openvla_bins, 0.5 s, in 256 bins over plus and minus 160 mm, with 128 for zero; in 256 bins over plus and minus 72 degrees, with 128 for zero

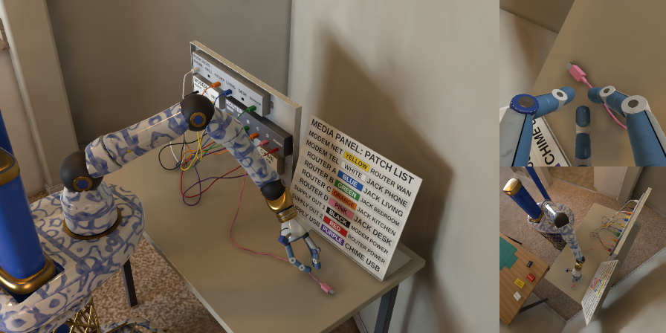R 181 282 1619, 46 89 2, -47 22 85, 18, tips 0 -19 147, 14 7 147, -13 8 147. Base. Camera 2030, 0 -80 -60

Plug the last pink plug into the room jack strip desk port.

145 158 122 128 129 129 31 128 128 128 128 128 128 128 128 128 128 128 128
